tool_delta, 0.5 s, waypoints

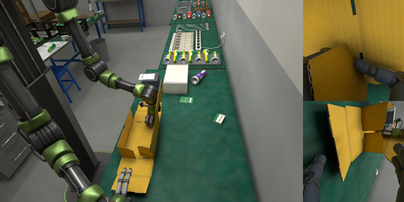R -173 728 355, 12 49 86, 7 -87 49, 115, tips 0 -59 152, 12 73 146, -12 73 146. L -84 794 761, -19 96 -21, 40 28 87, 1, tips 0 8 126, 12 -17 133, -12 -3 127. Base. Camera 796, -7 63 78, 99 11 0

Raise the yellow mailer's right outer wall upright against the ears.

R501519548474500500511t500468485i500501500m500501500 L498499510501503501499t500494498i500515494m500501500 B500500500
